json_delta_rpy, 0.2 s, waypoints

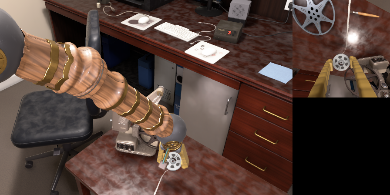R 996 -203 124, 35 17 -92, -45 89 -1, 72. Camera 397 -586 1015, 59 51 -63, 65 -76 0

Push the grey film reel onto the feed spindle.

{"arm": {"position": {"x": -6.7, "y": 13.7, "z": 19.2}, "rotation": {"roll": 3.7, "pitch": -5.6, "yaw": 0.4}, "grip": 0.45}}
